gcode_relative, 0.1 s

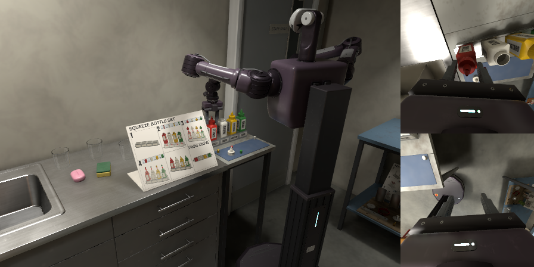R 402 -239 207, 0 0 -100, 26 -97 0, 64. L 479 242 153, 0 0 -100, -4 -100 0, 47. Base. Camera -947 912 751, 85 -36 -39, -38 -92 1

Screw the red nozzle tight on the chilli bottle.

T2 G91 G1 X0.0 Y0.8 Z0.1 A-0.1 B0.1 C12.2 S46.8
